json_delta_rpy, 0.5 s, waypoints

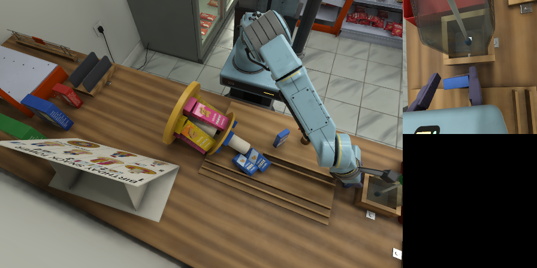R 543 465 916, -6 66 -75, 100 9 0, 58. Base. Camera 888 171 1604, -42 -25 -87, -40 91 -7

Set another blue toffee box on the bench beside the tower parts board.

{"arm": {"position": {"x": 0.1, "y": 0.0, "z": -0.2}, "grip": 0.09}}
